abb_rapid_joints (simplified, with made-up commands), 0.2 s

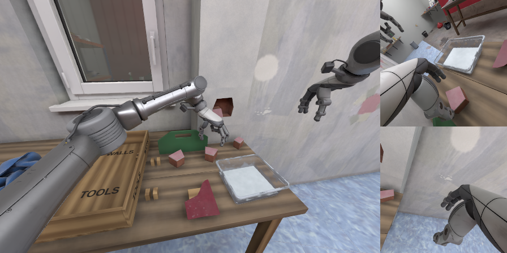R joints 66 106 -37 91 -90 85 -150, 526 -537 1062, 0 1 -100, 92 -39 0, 66, tips 12 10 134, 25 92 136, 7 92 135, -11 44 71. L joints 98 16 -60 64 120 -80 -50, 607 -185 922, 0 0 -100, 50 87 0, 76, tips 11 -5 134, 26 -98 135, 7 -98 135, -11 -43 72. Torso joints 507. Base. Camera 146 -17 1236, 88 -14 -45, -15 -99 0
T_ROB_R: MoveAbsJ [66.0,105.7,-37.2,91.0,-90.4,84.9,-149.8], v10, fine, tool0;
T_ROB_R: g_MoveTo 65.9;
T_ROB_R: Set_thumb [11.9,9.7,133.8];
T_ROB_R: Set_index [25.2,91.8,135.8];
T_ROB_R: Set_middle [6.9,91.8,135.5];
T_ROB_R: Set_ring [-10.7,43.7,71.2];
T_ROB_L: MoveAbsJ [98.4,15.8,-60.1,63.7,119.5,-80.3,-50.2], v10, fine, tool0;
T_ROB_L: g_MoveTo 76.5;
T_ROB_L: Set_thumb [11.1,-5.0,133.8];
T_ROB_L: Set_index [26.0,-97.5,135.4];
T_ROB_L: Set_middle [6.7,-97.7,135.1];
T_ROB_L: Set_ring [-10.7,-43.4,71.5];
Set_torso [507.1];
Set_base [0.0,0.0,0.0];

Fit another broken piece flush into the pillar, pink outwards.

T_ROB_R: MoveAbsJ [65.9,105.8,-37.2,91.0,-90.3,84.8,-149.8], v10, fine, tool0;
T_ROB_R: g_MoveTo 66.0;
T_ROB_R: Set_thumb [12.1,9.8,133.9];
T_ROB_R: Set_index [25.7,91.4,135.9];
T_ROB_R: Set_middle [6.9,92.1,135.5];
T_ROB_R: Set_ring [-10.8,43.7,70.4];
T_ROB_L: MoveAbsJ [96.9,15.8,-60.3,64.7,118.8,-79.3,-50.2], v80, fine, tool0;
T_ROB_L: g_MoveTo 76.8;
T_ROB_L: Set_thumb [11.5,-4.7,133.8];
T_ROB_L: Set_index [25.7,-97.0,135.3];
T_ROB_L: Set_middle [6.7,-98.0,135.1];
T_ROB_L: Set_ring [-10.7,-43.1,70.8];
Set_base [0.1,0.1,0.0];
